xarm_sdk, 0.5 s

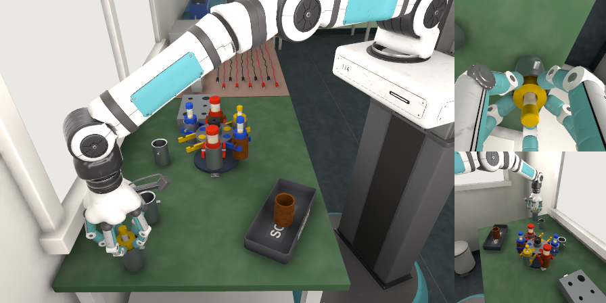R 787 115 87, -1 0 -100, 83 56 -1, 34, tips 0 -26 146, 25 -7 147, 14 20 147, -14 20 147, -24 -8 146. Base. Camera 730 601 615, -27 -76 -59, -94 35 -3
arm.set_servo_cartesian([786.6, 115.5, 87.4, -179.7, -0.3, 123.8])
arm.set_gripper_position(181)
arm.move_thumb(0.0, -26.0, 146.2)
arm.move_index(24.6, -7.2, 146.7)
arm.move_middle(14.2, 19.6, 146.8)
arm.move_ring(-14.4, 19.7, 146.8)
arm.move_little(-23.6, -8.3, 146.3)
base.move(0.0, 0.0, 0.0)

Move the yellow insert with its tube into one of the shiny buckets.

arm.set_servo_cartesian([786.3, 115.6, 85.6, -179.6, -0.4, 123.8])
arm.set_gripper_position(312)
arm.move_thumb(0.0, -37.6, 145.7)
arm.move_index(35.0, -11.4, 146.2)
arm.move_middle(21.5, 29.9, 146.3)
arm.move_ring(-21.6, 30.1, 146.2)
arm.move_little(-35.0, -11.4, 145.8)
base.move(-0.1, -0.2, 0.0)
